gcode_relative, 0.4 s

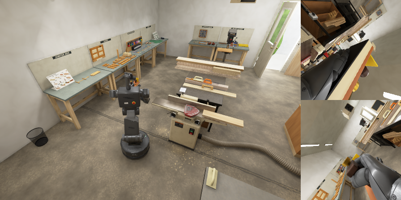R 495 31 1162, 88 44 16, 44 -90 7, 0, tips 16 48 116, 21 53 124, 5 35 119, -11 42 118, -28 54 109. L 580 -48 1099, 19 -42 88, -36 81 47, 28, tips 49 -106 74, 27 -143 97, 4 -153 102, -18 -145 98, -40 -122 85. Base. Camera -1553 -227 2289, 80 -3 -59, -4 -100 -1

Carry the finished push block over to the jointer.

T1 G91 G1 X-0.2 Y0.5 Z0.1
T2 G91 G1 X-0.2 Y0.5 Z0.1
M100 (base) -2.3 -5.9 0.1
